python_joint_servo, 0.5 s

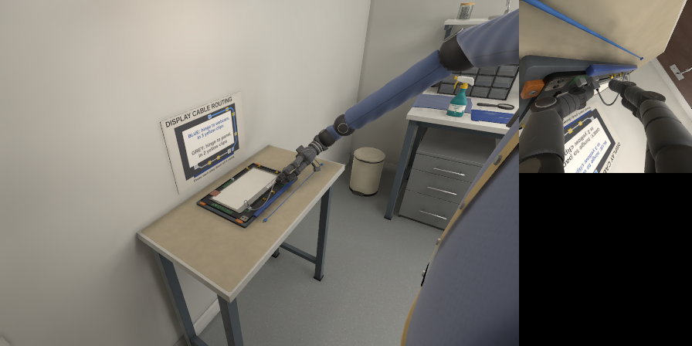R joints 69 62 -112 80 -2 49 -1, 765 -379 870, 20 89 -41, -72 41 55, 36, tips 0 -31 177, 15 14 180, -15 40 178. Torso joints 846. Base. Camera 164 330 1468, 61 -59 -52, -72 -70 -5
arm.servo_j([1.209, 1.085, -1.963, 1.398, -0.032, 0.854, -0.010])
arm.gripper.move(0.036)
arm.move_thumb(0.000, -0.031, 0.177)
arm.move_index(0.015, 0.014, 0.180)
arm.move_middle(-0.015, 0.040, 0.178)
torso.move(0.846)
base.move(0.000, 0.000, 0.000)

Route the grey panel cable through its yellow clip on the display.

arm.servo_j([1.208, 1.085, -1.963, 1.397, -0.032, 0.855, -0.010])
arm.gripper.move(0.025)
arm.move_thumb(0.000, -0.023, 0.177)
arm.move_index(0.015, 0.011, 0.179)
